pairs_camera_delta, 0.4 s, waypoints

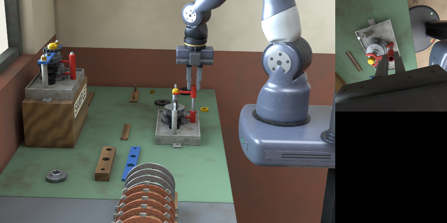R 81 -80 1665, -2 93 37, 100 3 -3, 17. Camera 669, 2 -93 -36

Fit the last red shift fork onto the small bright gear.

position x=+0 y=+7 z=+3 rotation rx=+0.1 ry=-1.0 rz=+0.1 grip=-10
